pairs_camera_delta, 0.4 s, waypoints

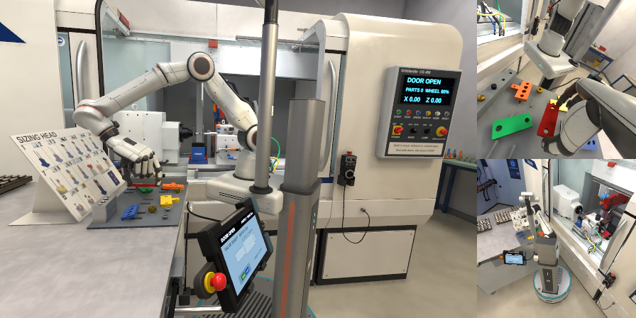R -364 88 880, 0 94 34, 100 1 -3, 57, tips 21 15 177, 22 122 178, 9 64 89, -15 60 80, -31 60 72. Base. Camera 1273, 4 -98 -20

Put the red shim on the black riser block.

position x=+10 y=-62 z=+41 rotation rx=+1.0 ry=-0.2 rz=+0.3 grip=-15 thumb thumb_x=+0 thumb_y=+8 thumb_z=+0 index index_x=+0 index_y=-7 index_z=+0 middle middle_x=+0 middle_y=-1 middle_z=+0 ring ring_x=+0 ring_y=+0 ring_z=+0 little little_x=+1 little_y=-1 little_z=+1 | base forward=+0 left=+0 turn_left=+0.0
